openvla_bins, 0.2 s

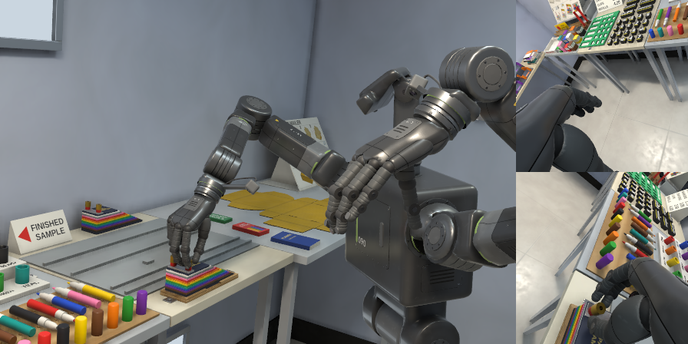R -147 190 1395, -9 98 19, -58 10 -81, 17, tips 15 31 124, 24 63 126, 6 63 125, -10 40 66, -21 39 60. L 149 62 819, -10 98 19, 95 3 32, 96, tips 15 12 123, 21 -106 124, 4 -106 125, -13 -107 122, -28 -104 102. Base. Camera 556, 10 -98 -19

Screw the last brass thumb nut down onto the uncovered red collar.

127 128 128 133 77 119 47 128 128 128 128 128 128 128 128 128 128 128 128 128 128 128 128 128 128 128 128 128 255 128 128 128 128 128 128 128 128 128 128 128 128 128 128 128 128 128 128
